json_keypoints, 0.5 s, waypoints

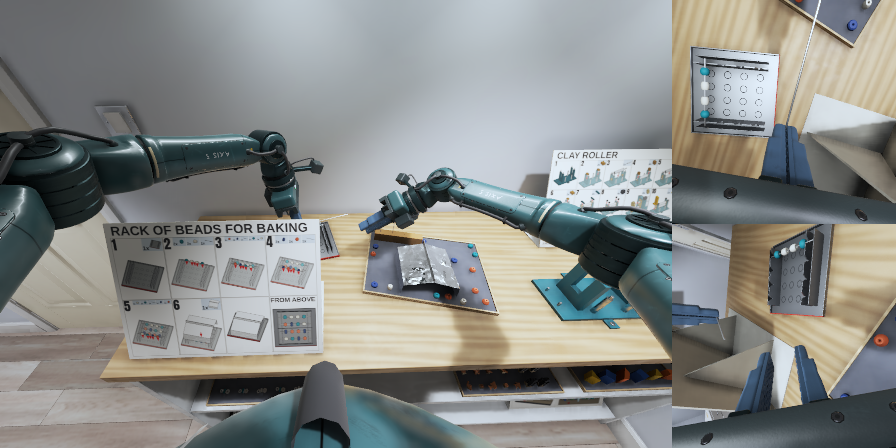R 583 -104 151, 5 78 -63, 41 -59 -69, 24. L 582 71 170, 2 -21 -98, -100 -7 0, 0. Base. Camera 113 -3 572, 76 -3 -65, -4 -100 0
{"right": {"points": [576.2, -197.0, 226.0, 573.7, -90.9, 165.8, 591.8, -116.8, 135.4]}, "left": {"points": [580.1, 95.7, 287.5, 572.1, 70.3, 170.0, 592.5, 71.7, 170.1]}, "base": [0.0, 0.0, 0.000]}

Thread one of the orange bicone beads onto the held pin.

{"right": {"points": [587.6, -189.8, 208.5, 580.4, -101.8, 124.3, 609.1, -128.9, 105.0]}, "left": {"points": [580.1, 95.7, 287.6, 572.4, 70.2, 170.2, 592.3, 71.7, 170.2]}}
